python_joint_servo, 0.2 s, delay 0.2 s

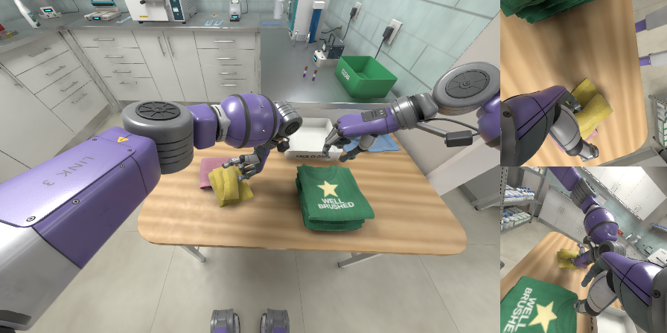R joints 111 75 -89 109 122 -55 -52, 447 -219 993, 4 13 -99, 26 96 14, 17, tips 15 25 124, 15 69 126, 7 44 74, -10 40 66. L joints 104 -4 -102 55 78 -108 -14, 470 54 889, -24 92 -31, -8 30 95, 46, tips 15 -5 124, 15 -88 125, 6 -44 74, -10 -40 66. Torso joints 434. Base. Head 0 52. Camera 161 0 1310, 62 0 -78, 0 -100 0
right.servo_j([1.929, 1.307, -1.550, 1.904, 2.121, -0.958, -0.914])
right.gripper.move(0.017)
right.move_thumb(0.015, 0.025, 0.124)
right.move_index(0.015, 0.069, 0.126)
right.move_middle(0.007, 0.044, 0.074)
right.move_ring(-0.010, 0.040, 0.066)
left.servo_j([1.814, -0.078, -1.780, 0.967, 1.363, -1.890, -0.244])
left.gripper.move(0.046)
left.move_thumb(0.015, -0.005, 0.124)
left.move_index(0.015, -0.088, 0.125)
left.move_middle(0.006, -0.044, 0.074)
left.move_ring(-0.010, -0.040, 0.066)
torso.move(0.434)
base.move(0.000, 0.000, 0.000)
head.move(-0.002, 0.902)

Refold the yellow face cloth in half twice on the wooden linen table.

right.move_thumb(0.015, 0.024, 0.125)
right.move_ring(-0.010, 0.040, 0.067)
left.servo_j([1.807, -0.130, -1.778, 0.889, 1.355, -1.888, -0.272])
left.gripper.move(0.044)
left.move_thumb(0.015, -0.006, 0.124)
left.move_index(0.015, -0.087, 0.125)
left.move_ring(-0.010, -0.041, 0.065)
